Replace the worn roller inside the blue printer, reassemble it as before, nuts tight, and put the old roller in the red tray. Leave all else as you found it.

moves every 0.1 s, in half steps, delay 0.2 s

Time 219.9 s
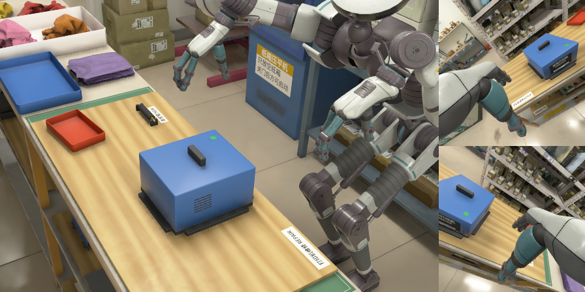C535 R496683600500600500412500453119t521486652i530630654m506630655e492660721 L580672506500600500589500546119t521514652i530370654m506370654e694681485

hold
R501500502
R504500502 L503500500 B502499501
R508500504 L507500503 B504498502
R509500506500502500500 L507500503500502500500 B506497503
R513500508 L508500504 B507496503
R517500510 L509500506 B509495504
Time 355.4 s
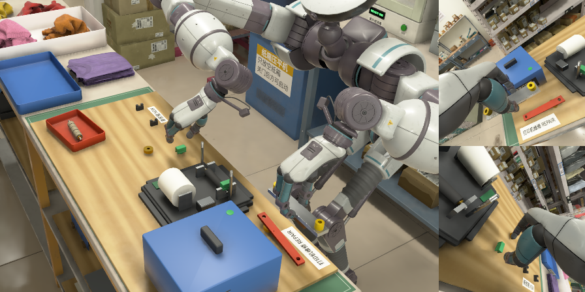C535 R480720578474591534414494450025t521526653i522590655m509554593e467642673 L550694477500600500585500552025t521465656i531419657m504419657e681677488

R502532501e495512496
R500516500
hold
hold
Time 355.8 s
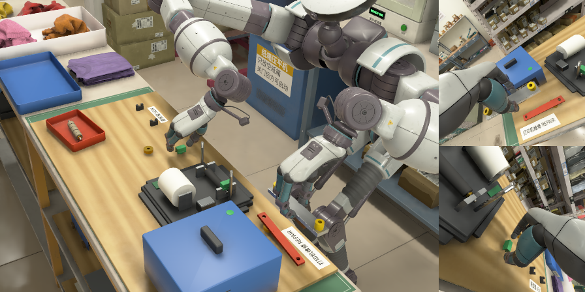C535 R480727578474591533415494448025t521526653i522590655m509554593e466645672 L550694477500600500585500552025t521465656i531419657m504419657e681677488

hold
Rt500503500i500496500
Rt500505500i500495500
Ri500495500
Rt500504500i501495500
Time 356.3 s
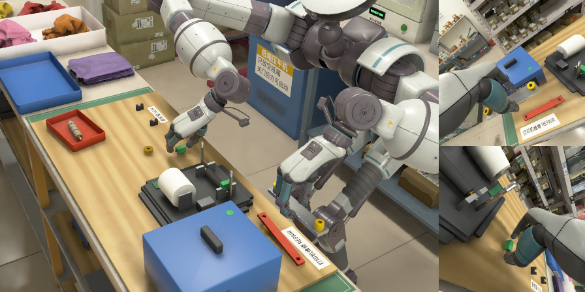C535 R480728578473591533415494448025t521527653i522589655m509554593e466645672 L550694477500600500585500552025t521465656i531419657m504419657e681677488

Rt500504500i501495500
Ri501495500
Rt500504500i500495500
Rt500501500i500498500
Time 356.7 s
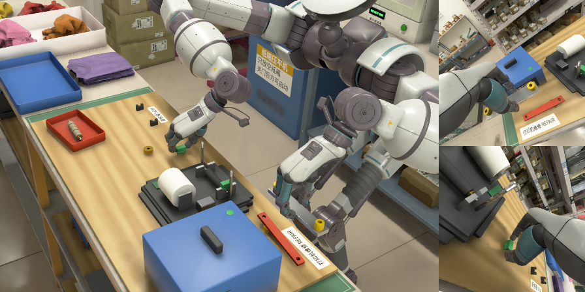C535 R480728578473591533415494448016t521532653i523583655m509554593e466645672 L550694477500600500585500552025t521465656i531419657m504419657e681677488

Rt501505499i501495499m500500498
Rt501510497i502491497m500499496
Rt501511497i502489497
Rt501512497i502488497m500500496
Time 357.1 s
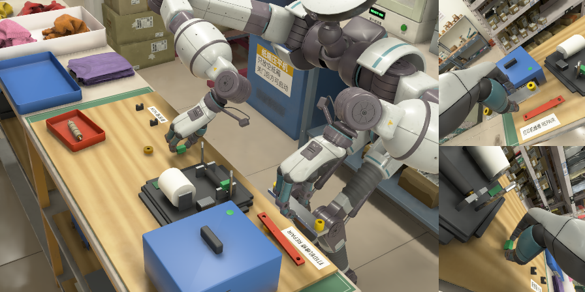C535 R480727578473591533415494448014t521533653i523581655m509554593e466645672 L550694477500600500585500552025t521465656i531419657m504419657e681677488

Ri501488497m500500496
Rm500500496
Rm500500496
R500490500
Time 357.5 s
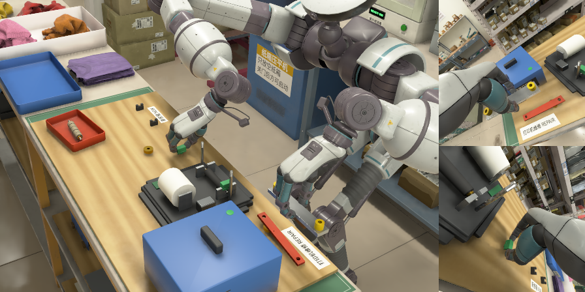C535 R480728578473591533415494448012t521534653i524579655m509554587e466645672 L550694477500600500585500552025t521465656i531419657m504419657e681677488

R500472500m500500496
R502444497
R505418491m500500497e515456507
R508402486m500501497e519446505
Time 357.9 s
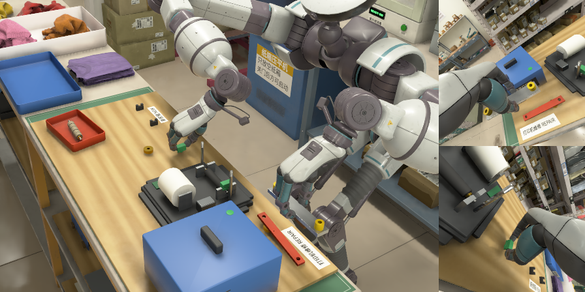C535 R480725578473591533415494448012t521534653i523579655m509554583e466644672 L550694477500600500585500552025t521465656i531419657m504419657e681677488

R511396483e522446502
R516402474e523452487
R524414457e526456464
R537434437501502498500e530462437
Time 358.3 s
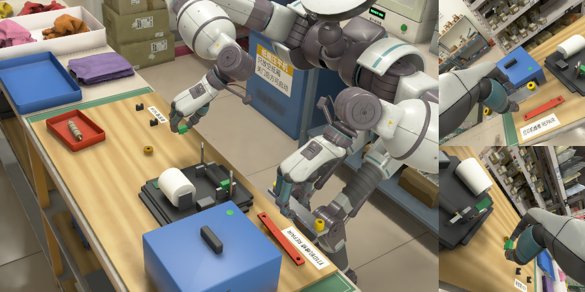C535 R481708576473591533415494448012t521534653i523579655m509554580e469634673 L550694477500600500585500552025t521465656i531419657m504419657e681677488

R548462421e533476411
R553486412502504501500e535488395
R551498410e537494396
R544514425499502502500e531504412
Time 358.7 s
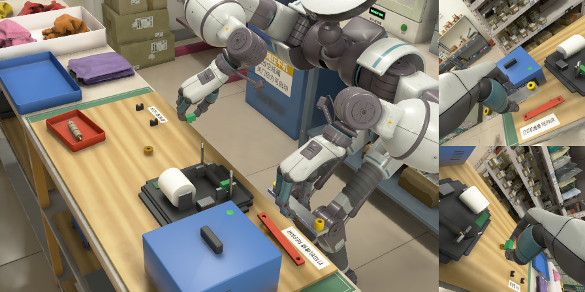C535 R489691564475591534414495449012t521534653i523579655m509555579e475626661 L550694477500600500585500552025t521465656i531419657m504419657e681678488

R531534448e520514437
R517560472e506526457
R505582491e493538474
R500584500498500499500e488540483
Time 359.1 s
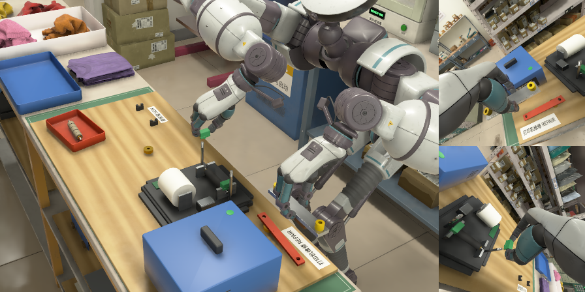C535 R499694547475590535413495451012t521534653i523579655m509555579e482627642 L550694477500600500585500552025t521465656i531419657m504419657e681678488

R499566502e490534487
R500538500
R502516501500500500500
R502504501
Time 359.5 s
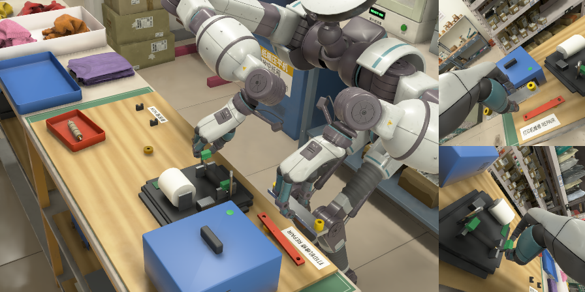C535 R499710546475591534413495451012t521534653i523579655m509555579e480634638 L550694477500600500585500552025t521465656i531419657m504419657e681677488

hold
hold
R500508500
R500518500
R500520500
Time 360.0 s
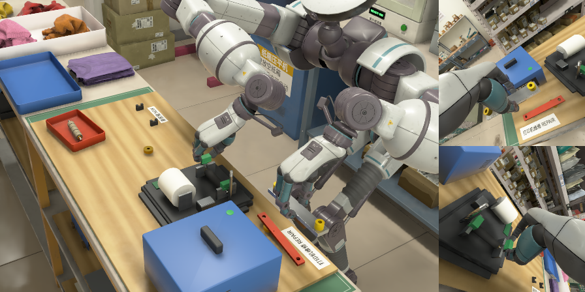C535 R499712546475591534413495451012t521534653i523579655m509555579e480636637 L550694477500600500585500552025t521465656i531419657m504419657e681677488

R500516500
R500510500
hold
hold
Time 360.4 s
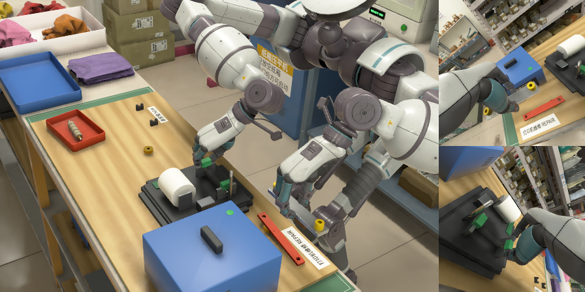C535 R499716546475591534413495451012t521534653i523579655m509555579e479638636 L550694477500600500585500552025t521465656i531419657m504419657e681677488

Rt501509498i501491498m500501500
R499502502499502502500t501503499i501497499
Rt500499500i500501500m500499500
R502502501499502502500m500499500
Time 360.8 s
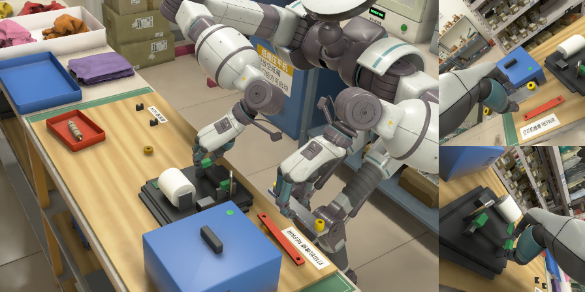C535 R499716546475591534413495451012t520535653i523580655m509555579e479638636 L550694477500600500585500552025t521465656i531419657m504419657e681677488

Rt501499500
R500498500500502500500t501498500i500500499
R500482500t501496500i500502499
R501460498t501493501i499507500m500500504e508476506
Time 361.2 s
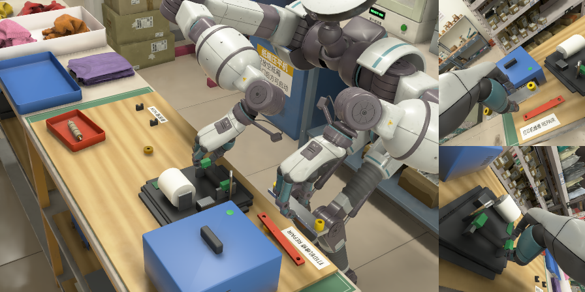C535 R499716546475591534412494452014t520534653i523582655m509555579e479638636 L550694477500600500585500552025t521465656i531419657m504419657e681677488

R501432498m500500507e514458511
R500414500t500497500m500500507
R488420506496500499500m499500508
R472440516494500495500t500501500m499500507
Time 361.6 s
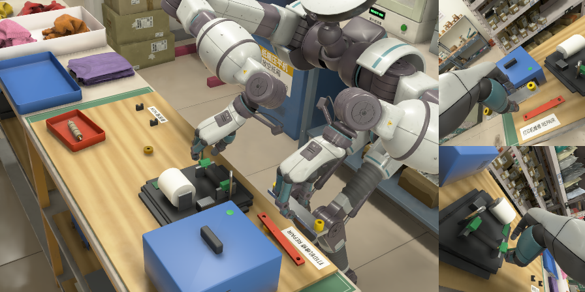C535 R499710546475591534412494453021t521529653i523586654m509554581e481634637 L550694477500600500585500552025t521465656i531419657m504419657e681677488

R444466535487498490500m500500503
R422486550481496485500m500500503e449518615
R409498560478496483500e446532631
R409498563478496483500e450542639
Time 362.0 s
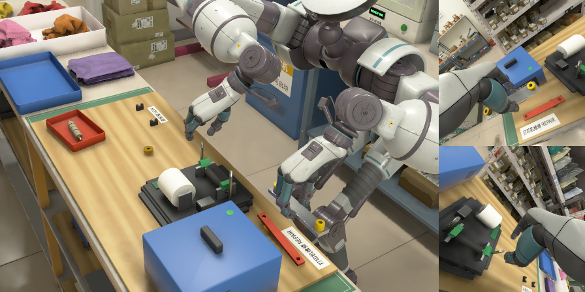C535 R494695549478593529412494452024t521527653i522589655m508554591e478630648 L550694477500600500585500552025t521465656i531419657m504419657e681677488

R409502563477496481500e459552638
R407506562478498483500e468552636
R415522562480498484500e477556628
R425538563483498486500e484562613
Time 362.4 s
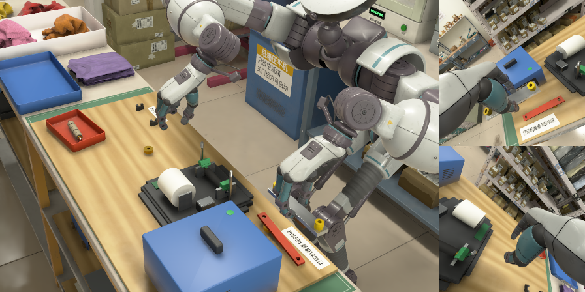C535 R477694560488598515413497451023t521528653i522589655m509554592e467638678 L550694477500600500585500552025t521465656i531419657m504419657e681678488

R438558558489498491500e490558592
R456568549494498495500
R474562536
R484546523
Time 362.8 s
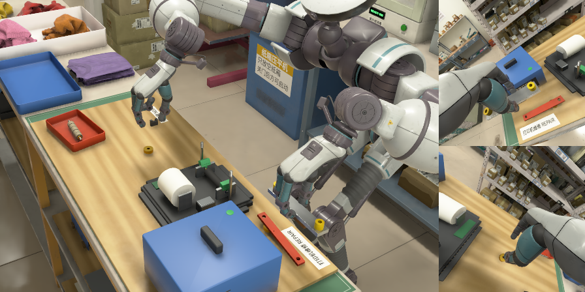C535 R459702574499600501414500449023t521528653i522589655m509554592e464650701 L550694477500600500585500552025t521465656i531419657m504419657e681677488

R494524511
hold
hold
R500482500t501499500i500501500
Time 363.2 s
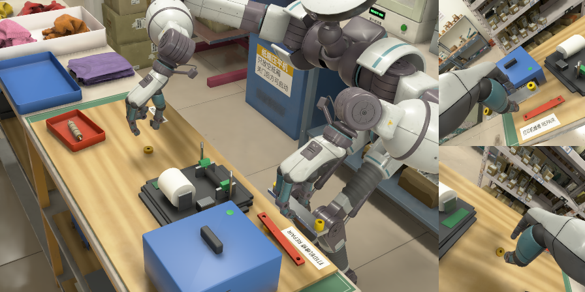C535 R454712579500600500414500449023t521528653i522589655m509554592e463657709 L550694477500600500585500552025t521465656i531419657m504419657e681677488

R500462500e505476497
R507436495t500499500
R516424487503500502500
R535438472508502506500
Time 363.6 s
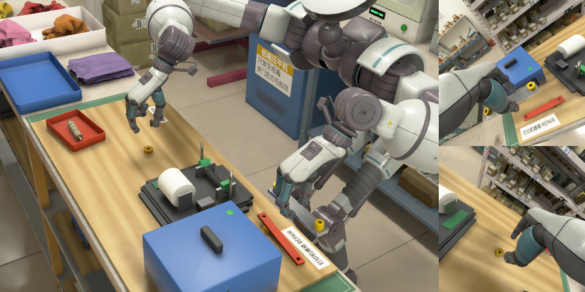C535 R454709579500600500414500449024t522527653i522589655m509554592e464655709 L550694477500600500585500552025t521465656i531419657m504419657e681677488

R557460454511502509500e504452424
R573482441514500511500e507450401
R581494434516500512500e513450385
R585500432516502512500e518454378
